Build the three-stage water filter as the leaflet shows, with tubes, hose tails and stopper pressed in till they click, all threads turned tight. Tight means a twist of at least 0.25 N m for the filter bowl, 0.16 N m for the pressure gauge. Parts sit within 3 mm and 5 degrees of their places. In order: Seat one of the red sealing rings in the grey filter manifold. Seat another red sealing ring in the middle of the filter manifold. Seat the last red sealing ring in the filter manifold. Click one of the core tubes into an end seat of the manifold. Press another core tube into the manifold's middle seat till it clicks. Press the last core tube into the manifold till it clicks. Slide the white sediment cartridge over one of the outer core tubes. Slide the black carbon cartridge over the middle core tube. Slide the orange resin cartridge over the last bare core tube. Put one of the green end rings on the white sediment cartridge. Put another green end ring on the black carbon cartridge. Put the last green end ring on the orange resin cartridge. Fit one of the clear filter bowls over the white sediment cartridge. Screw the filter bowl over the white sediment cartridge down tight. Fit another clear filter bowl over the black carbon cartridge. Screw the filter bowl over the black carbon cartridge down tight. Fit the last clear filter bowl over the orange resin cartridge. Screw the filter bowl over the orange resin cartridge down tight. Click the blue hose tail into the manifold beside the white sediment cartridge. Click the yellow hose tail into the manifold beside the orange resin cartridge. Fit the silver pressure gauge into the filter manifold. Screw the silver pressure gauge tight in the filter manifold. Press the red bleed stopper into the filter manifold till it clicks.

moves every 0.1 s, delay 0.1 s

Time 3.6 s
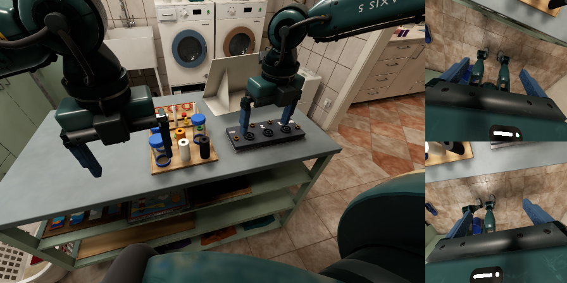C543 R536575338500600499594500535110e596495299 L469565301500600500594500535110e401527273 E479543

hold
R505498498500503500500
R512494494500507500500
R520489489501512500500
R527485486501516500500
R529484485500518500500
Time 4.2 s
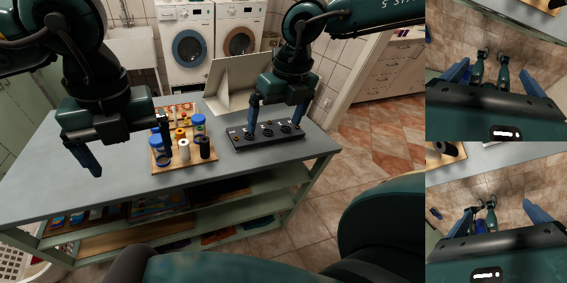C543 R544571334500600500598500520110e603496292 L469565301500600500594500535110e401527273 E479543

R529484485500518500500
R525487487500515499500
R518491490500511499500
R511495494500506499500
hold
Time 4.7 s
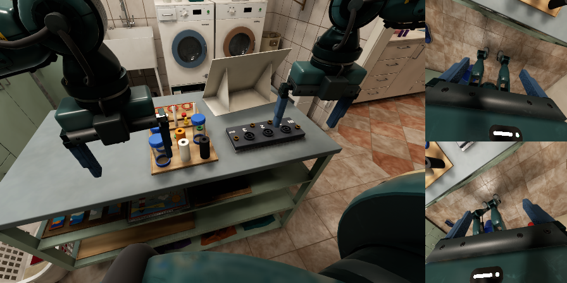C543 R555565328500600500600500497110e613500282 L469565301500600500594500535110e400527273 E479543

hold
R500500500
hold
B501500497
B504500488
B508500475
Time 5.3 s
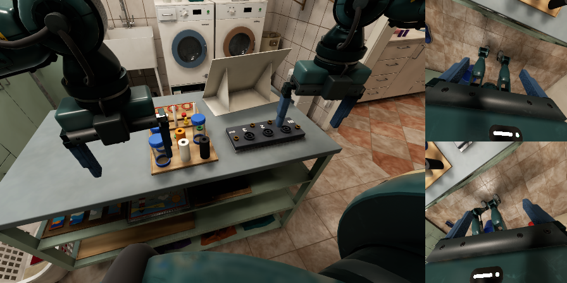C543 R555565328500600500600500497110e614500281 L469565301500600500594500535110e401527274 E479543

B511499462
B514499450
B518499441
B520499433
B522498427
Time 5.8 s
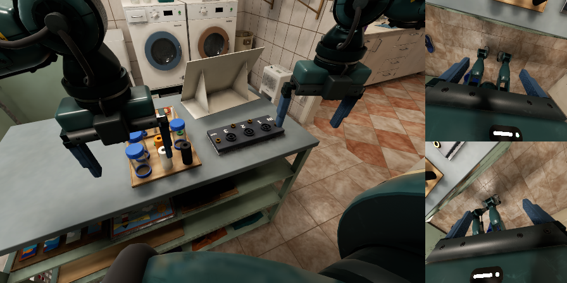C543 R555565328500600500600500497110e615500280 L469565301500600500594500535110e402527277 E479543

B523498423
B524498420
B523498421
B523498424
B521499429
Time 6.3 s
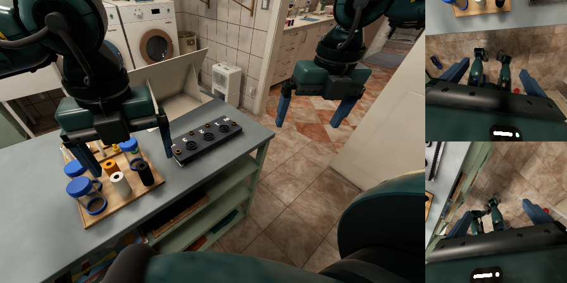C543 R555565328500600500600500497110e614500281 L469565301500600500594500535110e401527273 E479543

B519499436
B516499444
B514499454
B510499465
B506500478
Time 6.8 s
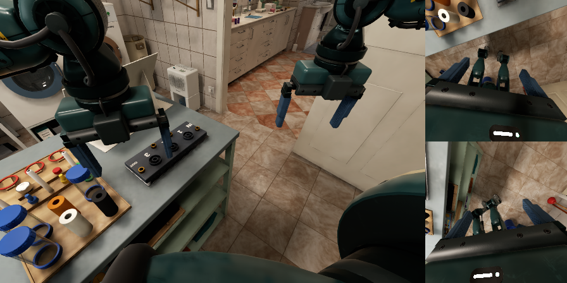C543 R555565328500600500600500497110e613500281 L469565301500600500594500535110e401527273 E479543

hold
B501500498
B501500499
B501500496
B502500494
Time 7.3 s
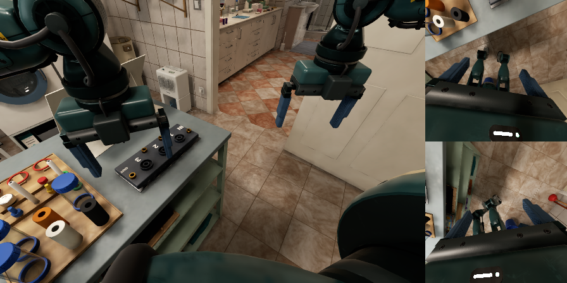C543 R555565328500600500600500497110e613500282 L469565301500600500594500535110e401527273 E479543

B503500492
B503500491
B503500489
B503500488
B504500486
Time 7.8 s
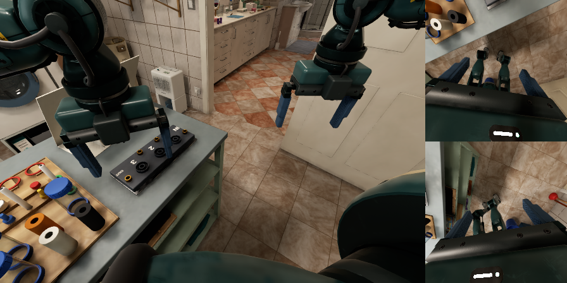C543 R555565328500600500600500497110e614500281 L469565301500600500594500535110e401527274 E479543

B505500485
B505500484
B505500484
B505500483
B505499482
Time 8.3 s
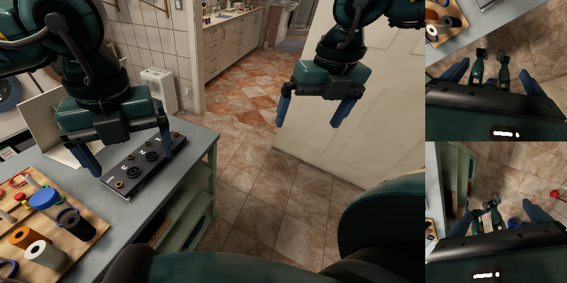C543 R555565328500600500600500497110e614500281 L469565301500600500594500535110e401527274 E479543

B505499482
B505500482
B506500482
B506500482
B505500482
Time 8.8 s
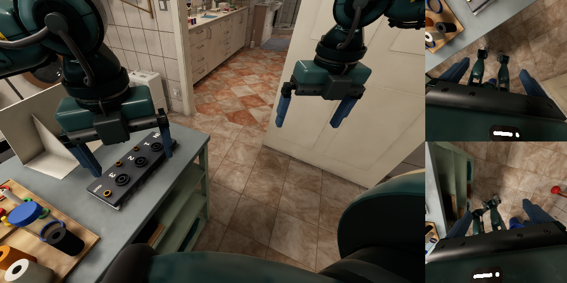C543 R555565328500600500600500497110e614500281 L469565301500600500594500535110e401527274 E479543

B505500483
B505500484
B505500485
B504500485
B504500486
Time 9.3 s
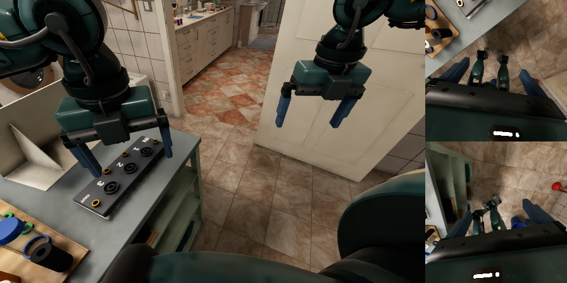C543 R555565328500600500600500497110e613500281 L469565301500600500594500535110e401527273 E479543

B504500488
B503500489
B503500491
B502500492
B502500494
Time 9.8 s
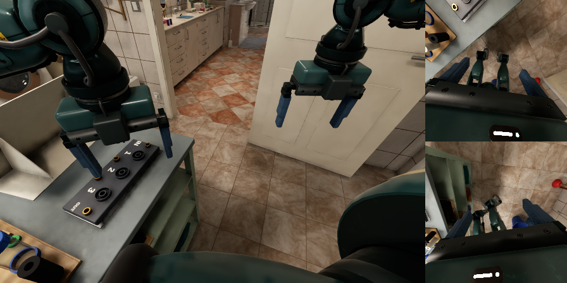C543 R555565328500600500600500497110e613500281 L469565301500600500594500535110e401527273 E479543

B501500496
B501500498
hold
hold
B500500499
B500500498
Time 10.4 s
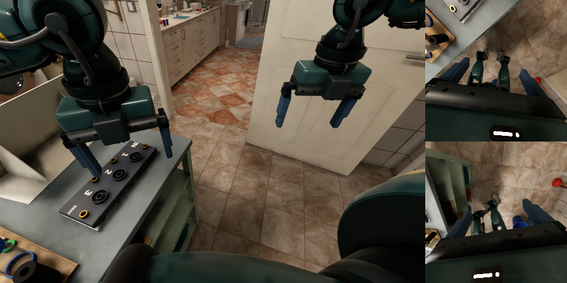C543 R555565328500600500600500497110e613500281 L469565301500600500594500535110e401527273 E479543

B501500497
B501500497
B501500497
B501500496
B501500495
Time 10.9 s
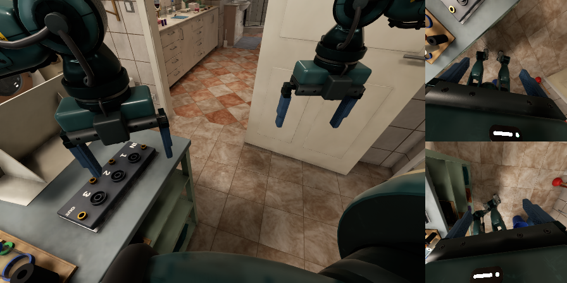C543 R555565328500600500600500497110e613500281 L469565301500600500594500535110e401527273 E479543

B502500495
B502500495
B502500494
B502500493
B502500493
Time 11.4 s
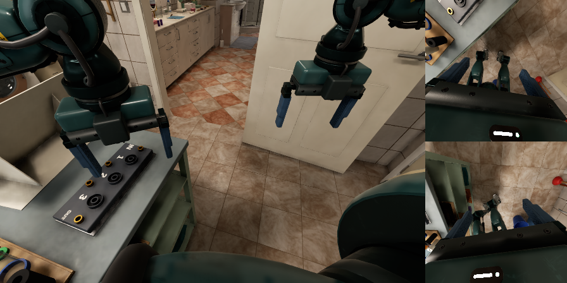C543 R555565328500600500600500497110e614500281 L469565301500600500594500535110e401527273 E479543

B502500492
B502500492
B502500492
B503500492
B503500491
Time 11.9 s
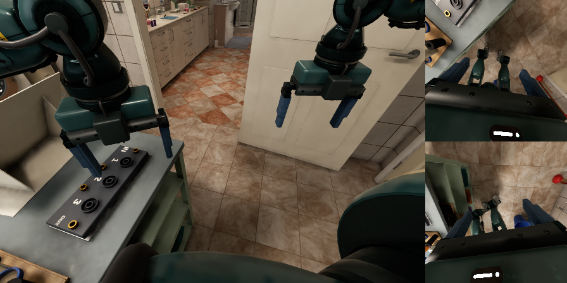C543 R555565328500600500600500497110e613500282 L469565301500600500594500535110e401527273 E479543

B503499491
B502499491
B503500491
B503500491
B503500491
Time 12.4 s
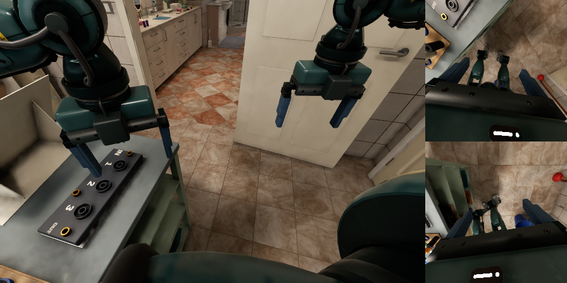C543 R555565328500600500600500497110e613500282 L469565301500600500594500535110e401527274 E479543

B502500491
B503500491
B503500491
B503500491
B502500491
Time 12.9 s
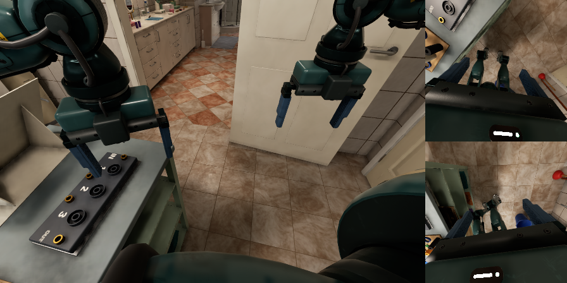C543 R555565328500600500600500497110e614500281 L469565301500600500594500535110e401527273 E479543

B502500491
B502500491
B503500492
B503500492
B502500493
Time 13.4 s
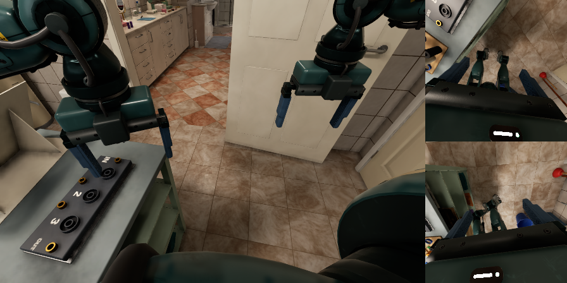C543 R555565328500600500600500497110e614500281 L469565301500600500594500535110e401527273 E479543

B502500493
B502500494
B502500494
B502500494
B501500495
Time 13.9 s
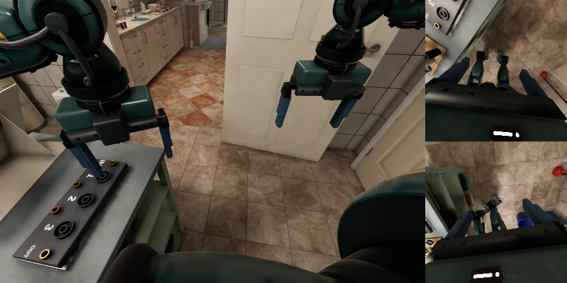C543 R555565328500600500600500497110e614500281 L469565301500600500594500535110e401527273 E479543

B501500496
B501500496
B501500496
B501500497
hold
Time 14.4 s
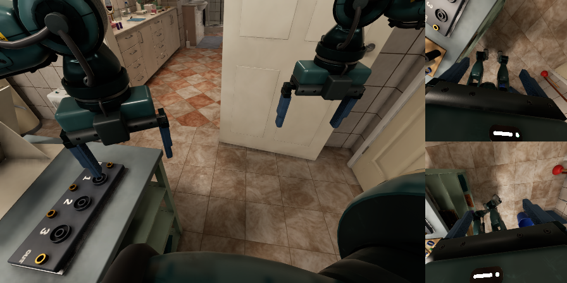C543 R555565328500600500600500497110e613500282 L469565301500600500594500535110e401527273 E479543

B501500499
hold
B500500498
B502500493
B503500488
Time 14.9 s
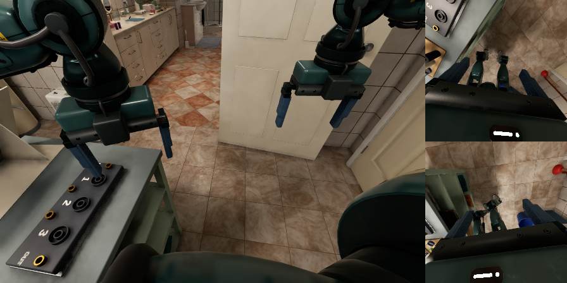C543 R555565328500600500600500497110e614500281 L469565301500600500594500535110e401527273 E479543

B503500490
hold
hold
hold
E508501
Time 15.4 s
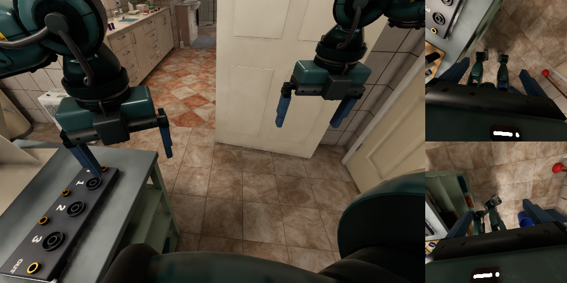C543 R555565328500600500600500497110e613500282 L469565301500600500594500535110e401527273 E479543

E530503
E561505
E595508
E624510
E644512
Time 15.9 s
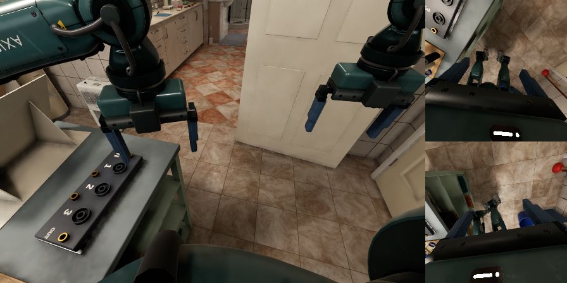C545 R579564311500600500596500471110e623500251 L489565308500600500600500509110e416526298 E494544

E653513
E650513
E636512
E611510
E577507
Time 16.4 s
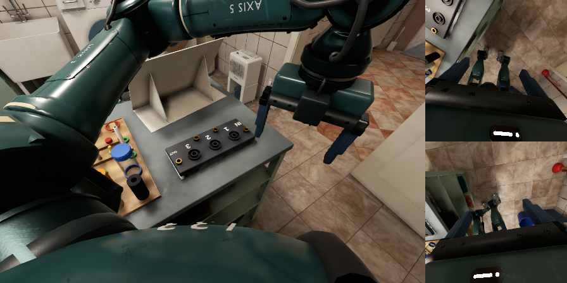C548 R614563243500600500555500416110e610498169 L543564298500600500582500443110e481525338 E534548

hold
hold
hold
hold
hold
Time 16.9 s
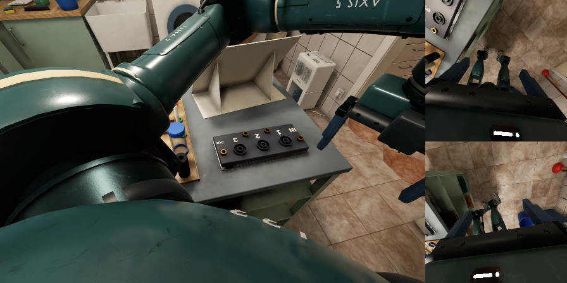C550 R614562213500600500531500405110e590498143 L560563286500600500564500423110e510524340 E549549

hold
hold
L495499510499493501500e488494506
L489499521499484501500e476489511
L483498533498476501500e465492516
L480497540497471502500e459498518
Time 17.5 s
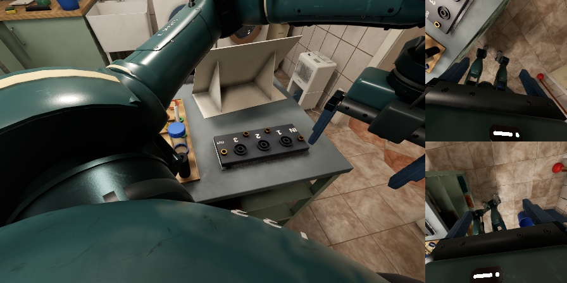C550 R614562213500600500530500405110e590498143 L556563293499600498578500438110e502522345 E550549

L477496546496466502500
L476497548496464502500
L475497549496463502500
L476497550496463501500
L476496550496463500500
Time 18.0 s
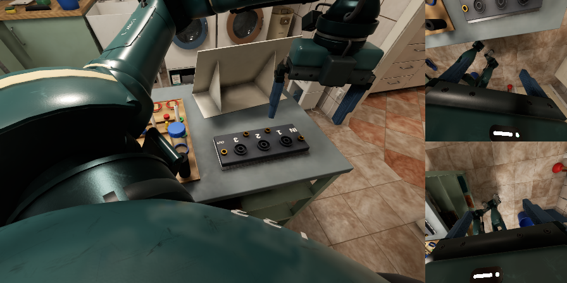C550 R614562213500600500530500405110e590498143 L544561318500599490600499498110e476525352 E550549

L477497549496463500500
L477497549496463499500
L477497550497463499500e461506497
L477496551497463498500e463505495
L478496551497463498500e468504494
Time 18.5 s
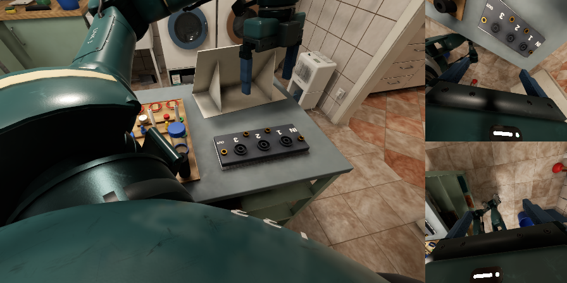C550 R614562213500600500530500405110e590498143 L532559345511598486579500561110e454529352 E550549

L478497551497463497500e473505494
L478497551498464497500e474505493
L477497552499464496500
L477496552499463496500
L478496552500463496500
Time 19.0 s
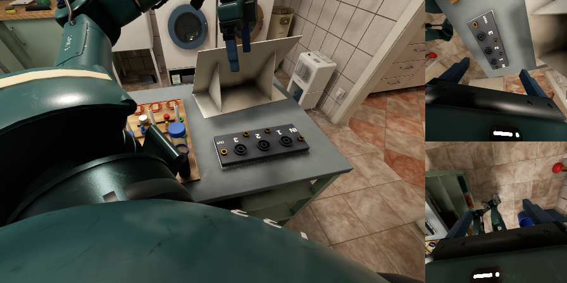C550 R614562213500600500530500405110e590498143 L522557369524597492530500596110e444531349 E550549

L478497553500463496500
L477497553501463496500
L476496553501463496500
L476496554502463497500
L475496554503463497500
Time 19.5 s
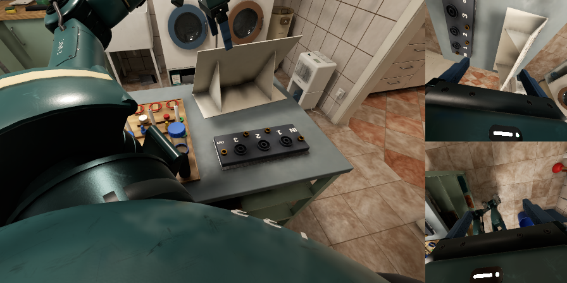C550 R614562213500600500530500405110e590498143 L510555398530595511463501593110e439532347 E550549

L475497553504463497500
L476497552504464497500
L479497546503468498500
L482497539503473499500
L486497530503479499500
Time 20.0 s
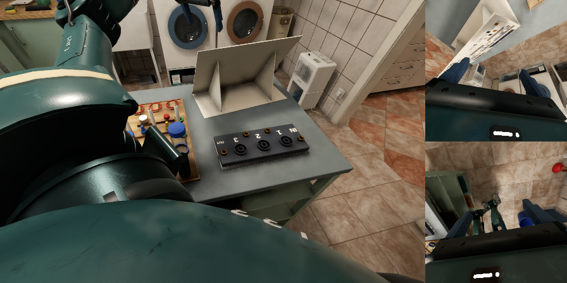C550 R614562213500600500530500405110e590498143 L496554426520592533413501549110e445531349 E550549

L489498523503485500500
L495499513502492500500
L499499504501497500500
hold
hold
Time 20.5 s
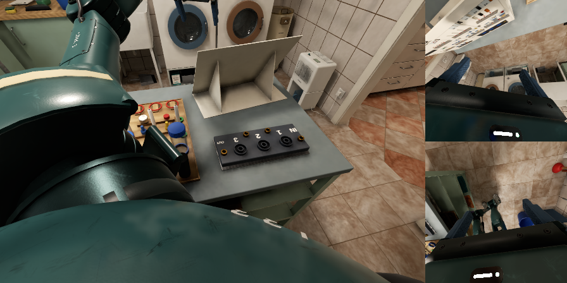C550 R614562213500600500530500405110e590498143 L493553432515591538407500536110e448530350 E550549

hold
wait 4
L501500501
L502500501
hold
hold
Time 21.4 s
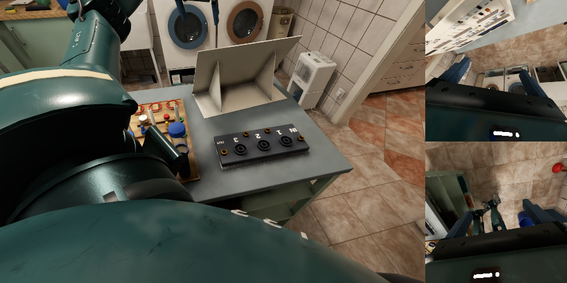C550 R614562213500600500530500405110e590498143 L494553432515591538407500536110e449529350 E550549

hold
L490503495497500501495
L479507490493501503484
L466512484489501504500
L458518479486502505489
L455528478486502505500
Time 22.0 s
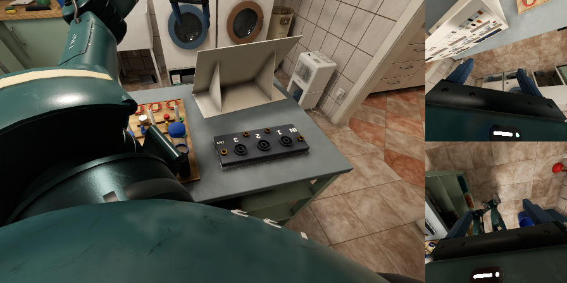C550 R614562213500600500530500405110e590498143 L483557427511595528407500537090e444531349 E550549

L459536480487502505495
L466543483489501505500
L472548486491501504496
L477551489493501503500
L482553491494501502500
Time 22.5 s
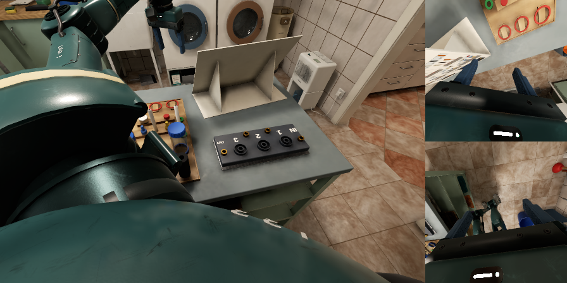C550 R614562213500600500530500405110e590498143 L466575419504600509408500539077e435536346 E550549

L487554494496501502500
L490555496497500502497
L492556497498500501500
L494555497498500501500e505506504
L496549498
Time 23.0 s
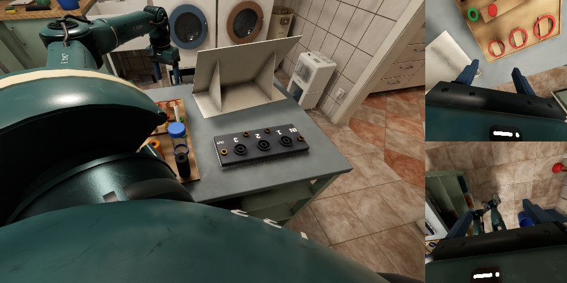C550 R614562213500600500530500405110e590498143 L459604415500600501409500540074e432542345 E550549

L498541500
L499532500
L500523500
L500512500
hold
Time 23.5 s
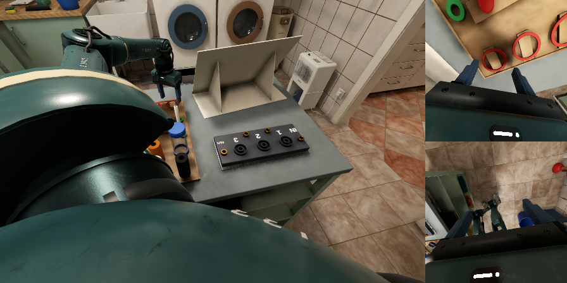C550 R614563213500600500530500405110e590498143 L458625415500600500408500540074e437546347 E550549

hold
hold
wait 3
L502504496
L503508493
L502510494
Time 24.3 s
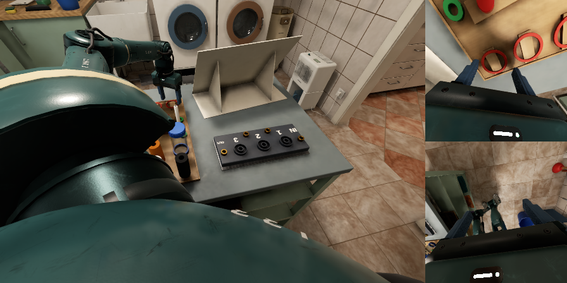C550 R614563213500600500530500405110e590498143 L458627414500600500409500540074e436546346 E550549

L500509498
L500506500
hold
hold
L500500500500500500481
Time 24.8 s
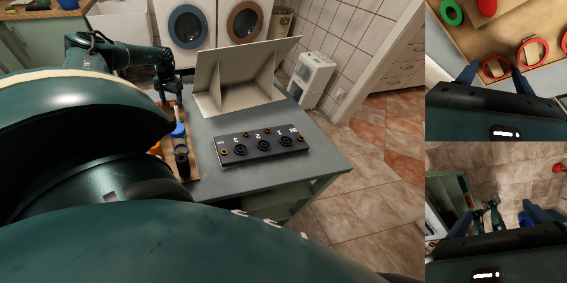C550 R614563213500600500530500405110e590498143 L458630413500600500408500540074e437547346 E550549

hold
hold
hold
hold
hold
L500491500
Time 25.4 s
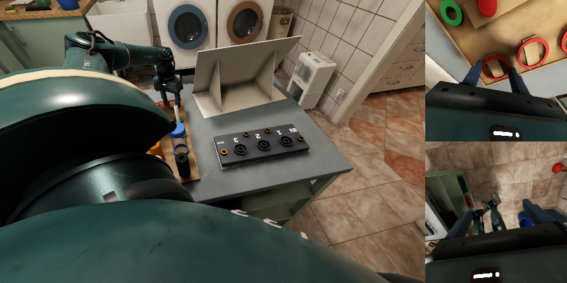C550 R614562213500600500530500405110e590498143 L458630413500600500408500540057e437547346 E550549

L500480500
L500466499
L501456498500501500500
L502450497
L504447495500502500500
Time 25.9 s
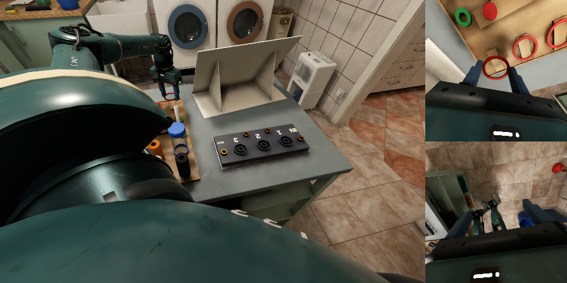C550 R614563213500600500530500405110e590498143 L459614412500600500409500541057e431542344 E550549

L506446492499502500500
L508448487499503500500
L514454480499506500500
L519462472500509500500
L526480464500511500500
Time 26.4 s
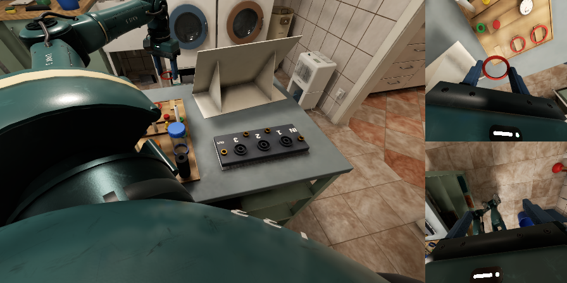C550 R614562213500600500530500405110e590498143 L464588405500600500412500548057e425539340 E550549

L530498459499512500500
L535509460499514500500
L540512463499515499500
L544513467499515499500
L546512470499514500500
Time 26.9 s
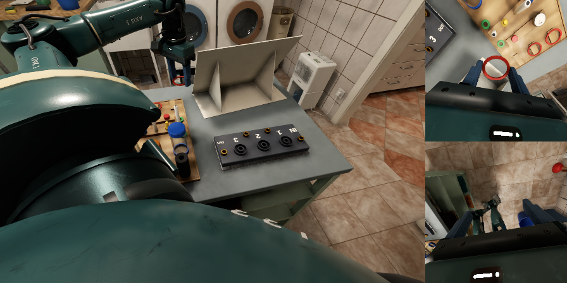C550 R614562213500600500530500405110e590498143 L479587387500600500424500565057e422539338 E550549

L547512472500515500500
Re500500501 L548512475500515500500e524498515
L549512478499515500500
L550511480500514499500
L551513481500514499500
